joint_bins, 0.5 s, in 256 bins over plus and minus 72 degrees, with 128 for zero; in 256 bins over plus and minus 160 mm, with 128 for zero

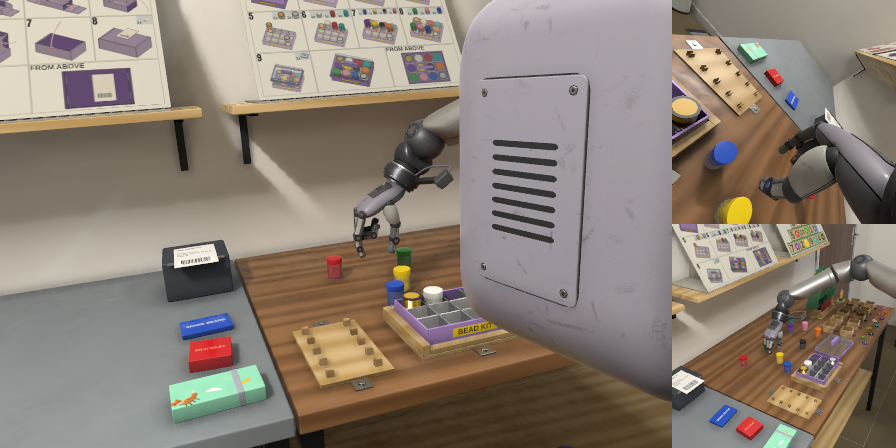R joints 108 45 44 74 -26 -47 -76, 560 -188 88, 0 0 -100, 33 94 0, 24, tips 12 14 104, 13 65 106, 5 37 62, -8 34 55. Torso joints 765. Base. Camera -136 309 367, 83 -50 -26, -53 -85 -7

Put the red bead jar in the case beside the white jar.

124 113 122 110 134 143 156 77 128 128 128 128 128 128 128 128 128 128 128 128 128 128 128 128
